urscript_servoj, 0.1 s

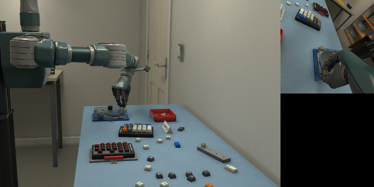R joints 87 -17 -100 57 -76 116 20, 442 154 904, 1 -1 -100, -56 -83 0, 11, tips 14 34 124, 25 58 126, 6 62 125, -10 42 56, -22 42 51. Torso joints 674. Base. Camera 297 -1285 1246, 15 97 -20, 99 -15 1
servoj([1.5128, -0.2908, -1.7497, 1.0032, -1.3277, 2.0200, 0.3527])
rq_move(226)
set_thumb([0.014, 0.034, 0.124])
set_index([0.025, 0.058, 0.126])
set_middle([0.006, 0.062, 0.125])
set_ring([-0.010, 0.042, 0.056])
set_little([-0.022, 0.042, 0.051])
set_torso([0.674])
set_base([0.000, 0.000, 0.0000])

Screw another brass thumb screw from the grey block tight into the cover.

rq_move(200)
set_thumb([0.015, 0.028, 0.124])
set_index([0.025, 0.067, 0.126])
set_middle([0.006, 0.069, 0.125])
set_ring([-0.010, 0.040, 0.058])
set_little([-0.022, 0.042, 0.054])
set_base([0.000, 0.000, -0.0002])
